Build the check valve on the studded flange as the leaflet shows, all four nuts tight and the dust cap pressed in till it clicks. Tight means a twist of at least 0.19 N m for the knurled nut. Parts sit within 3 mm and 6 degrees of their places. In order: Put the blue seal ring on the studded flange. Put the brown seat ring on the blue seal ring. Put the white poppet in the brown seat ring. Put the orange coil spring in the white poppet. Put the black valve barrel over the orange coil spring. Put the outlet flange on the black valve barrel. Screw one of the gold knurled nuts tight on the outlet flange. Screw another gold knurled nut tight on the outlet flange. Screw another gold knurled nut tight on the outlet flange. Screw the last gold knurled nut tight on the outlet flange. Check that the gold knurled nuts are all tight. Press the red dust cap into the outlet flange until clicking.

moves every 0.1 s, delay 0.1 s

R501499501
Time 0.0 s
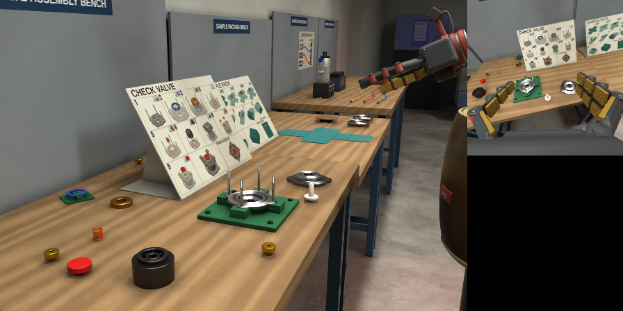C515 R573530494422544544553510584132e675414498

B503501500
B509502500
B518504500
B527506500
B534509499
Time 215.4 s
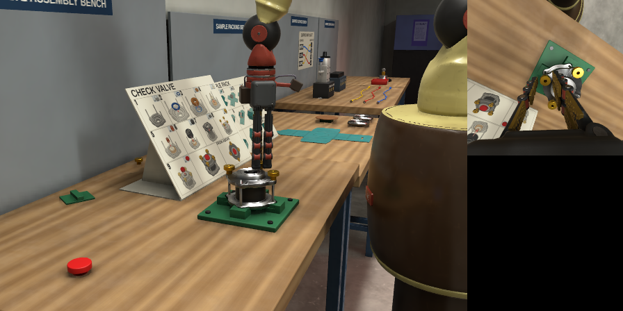C515 R515571501500600500543500409034e562409492

R501499501500442500500
R501499501500442500500
R501498500501443500500
R501498500501443500500
R501499500500443500500
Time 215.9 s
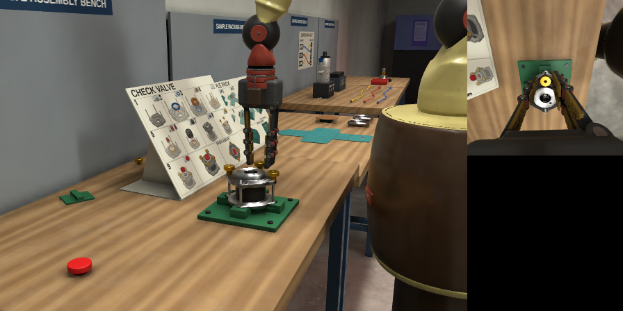C515 R515571501500600500598500481034e562409492

R501499501500443500500
R501498501500443500500
R501498500500443500500
R501498500500443500500
R501499500500446500466
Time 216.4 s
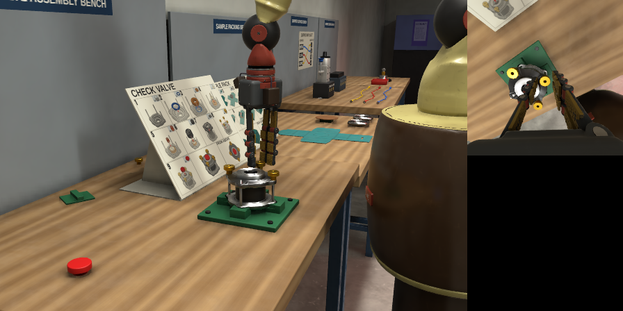C515 R515571501500600500559500581034e562409492

R501499500500465500500
hold
hold
hold
hold
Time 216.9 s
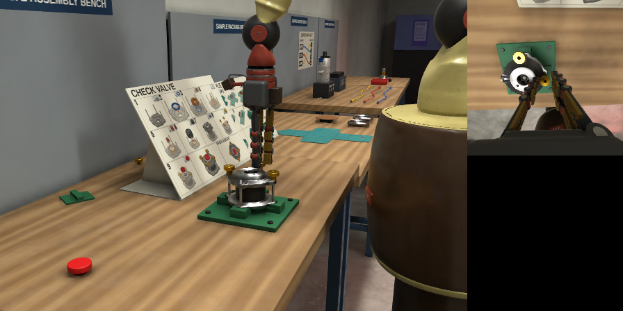C515 R515572501500600500541500591024e562409492

hold
hold
R502498501500504500500
R502498501500523500500
R502498501500544500500
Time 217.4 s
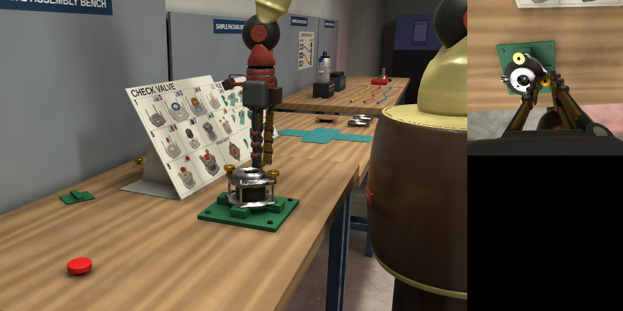C515 R515572501500600500560500580023e562409492

R502498501500555501500
R501498501500557501500
R501498501499557500500
R501498501499557500500
R501498501499558500500
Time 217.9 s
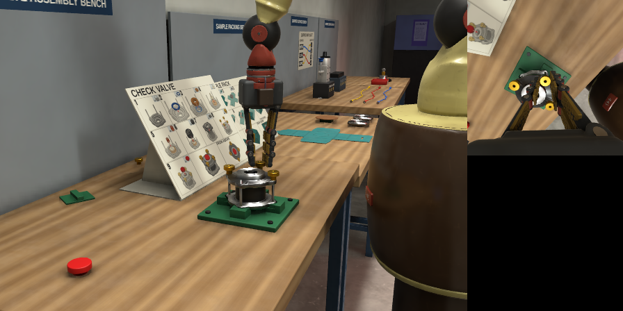C515 R515572501500600500600500490023e563409492

R501498501500558500500
R501498500500557500500
R501498500500557500500
R501498500500557501500
R500498501500557501500
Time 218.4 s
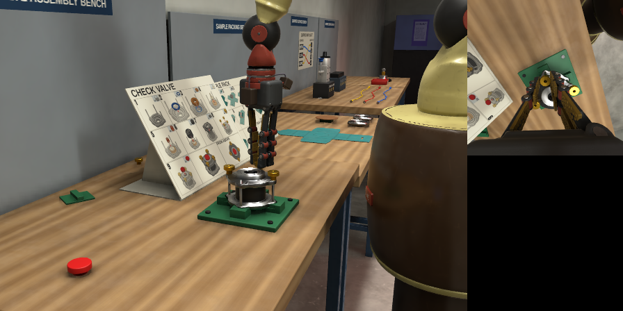C515 R515572501500600500551500414023e563409492

R500498501500557501500
R500498501499558500500
R500498501499558500500
R500498501500557501500
R500498501500557501500
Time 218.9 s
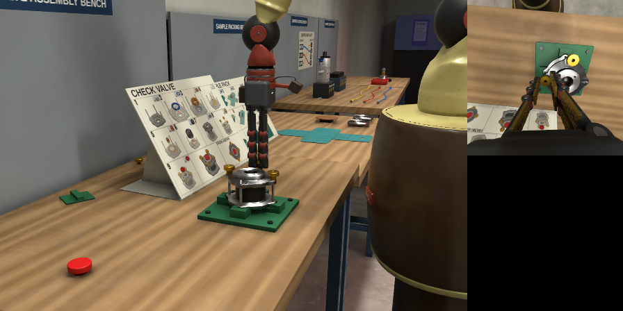C515 R515572501501600500451500413023e562409492

R500498501500558501500
R500498501500558501500
R500498502500557501500
R500498502500557501500
R500498502500557501500
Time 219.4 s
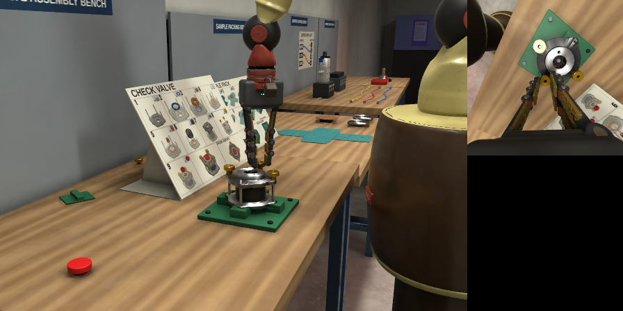C515 R515572501500600500400500508023e563409492

R500498502500557500500
R500498502500558500500
R500498502500558501500
R501498502500557501500
R501498502500557500500
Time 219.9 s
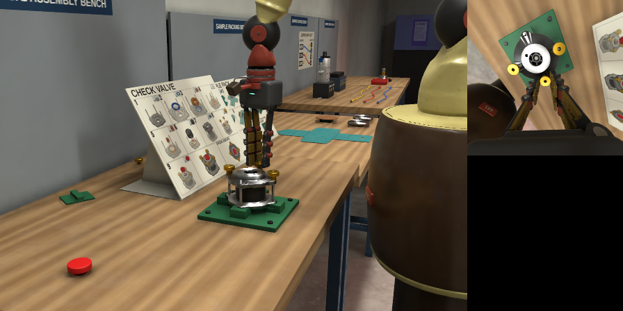C515 R515572501500600499448500585023e563410493

R501498502501554500500
R501497502501534500500
R501497502500513500500
hold
hold
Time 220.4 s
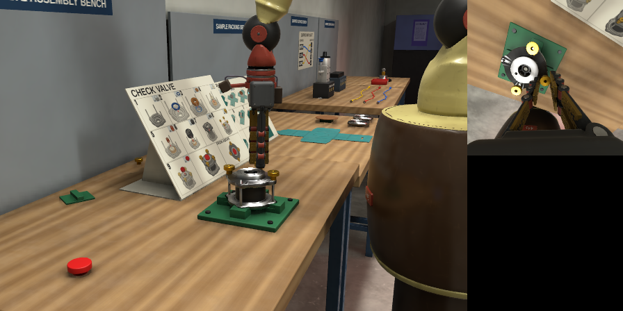C515 R515572501500600500497500600023e563409492

R501497502500500500511
hold
hold
hold
hold
hold
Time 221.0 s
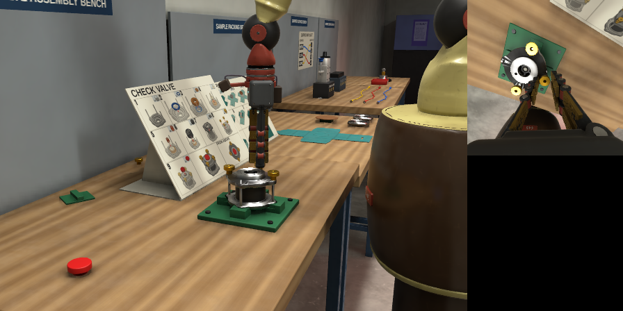C515 R515571501500600500497500600034e563409493

R501500500500496500500
R501499500500477500500
R501499500500457500500
R501498500500447501500
R502499500500445501500
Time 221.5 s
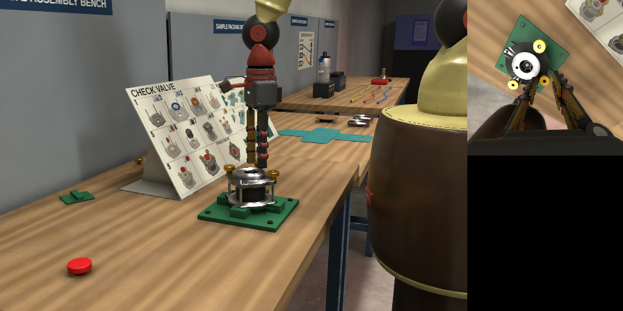C515 R514571501500600500448500586034e563409492

R502499501500444500500
R502499501501444500500
R501498501500445500500
R501498500500445500500
R501499500500444500500
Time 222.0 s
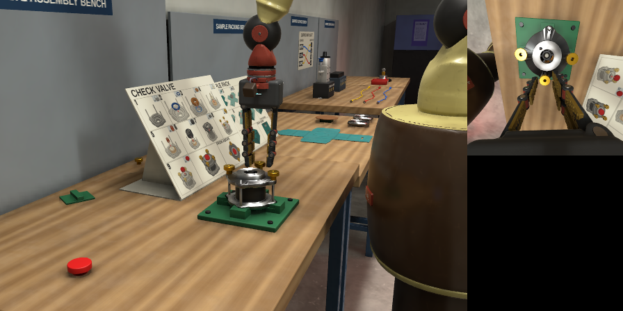C515 R515571501500600500400500502034e563409492

R501499500500444500500
R501499501500445500500
R501498501500445500500
R501498501501445500500
R501498500501444500500
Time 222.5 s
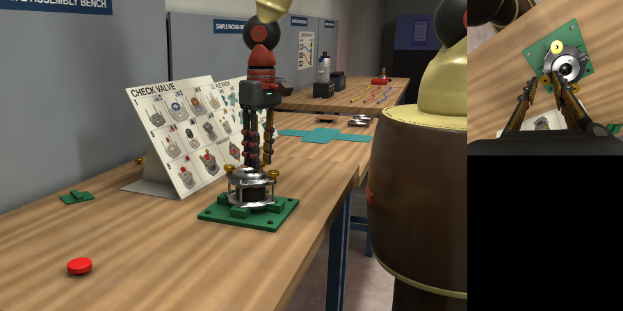C515 R515571501500600500437500422034e563409492

R501499500500444500500
R501499500500445500500
R501499501500445500500
R501499501500445500500
R501498501500445500500
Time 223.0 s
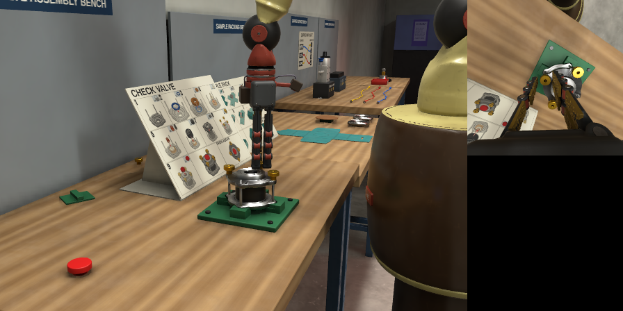C515 R515572501500600500532500405034e563410492

R501498500500444500500
R501498500500444500500
R501499500500445500500
R501499501500445501500
R501499501500448501466
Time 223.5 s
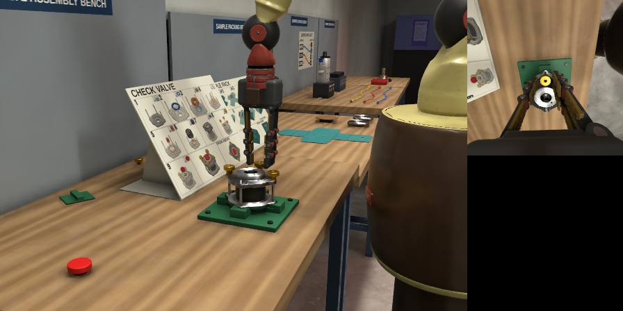C515 R515572501500600500597499477034e563410492

R501498501501467500500
R501498500501487500500
R501499500500498500500
hold
hold
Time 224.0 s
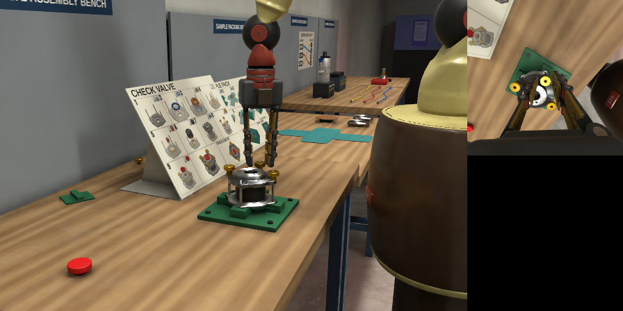C515 R515572501500600500599500516025e563410492

hold
hold
R501498500500504500500
R501498500500523500500
R501498500500544500500
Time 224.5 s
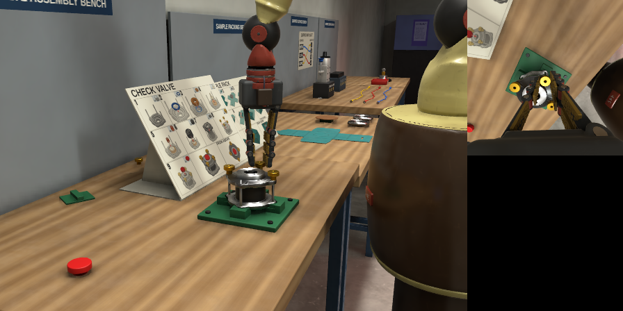C515 R515572501500600500599500511023e563410492

R501498500500555501500
R501498500500556501500
R501498500499556501500
R500498500499557500500
R500498501500558500500
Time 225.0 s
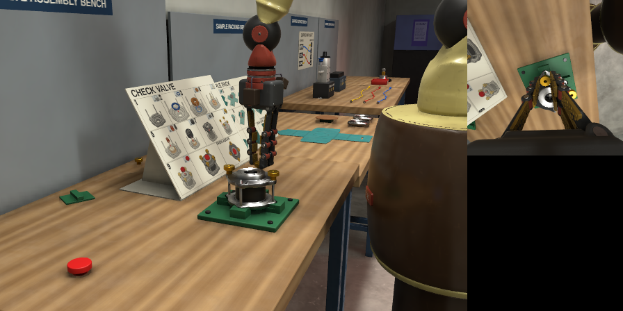C515 R515572501500600500564500423023e563410492

R500498501500557500500
R500498501500557501500
R500498501500557501500
R500498501500557501500
R500498501500557501500
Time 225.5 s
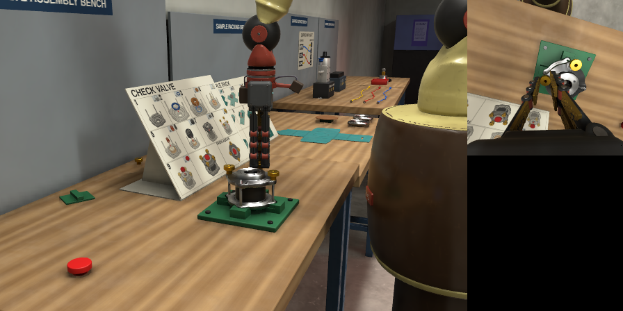C515 R515572501500600500467500406023e563410492

R501498501500557501500
R501498501500557500500
R500498501499557500500
R500498501500557501500
R500498502500558501500
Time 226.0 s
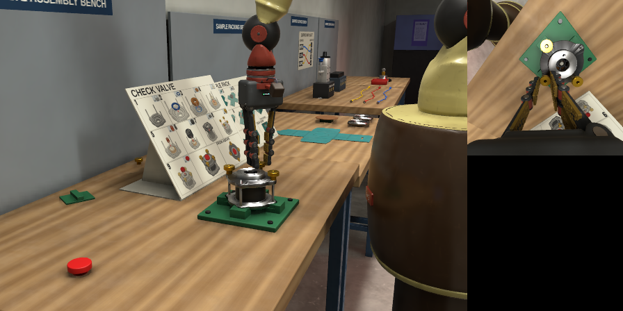C515 R515572501501600500402501479024e563410492

R500498501500558501500
R500498502500558501500
R500498502500557501500
R500498501500557500500
R501499502500554500500
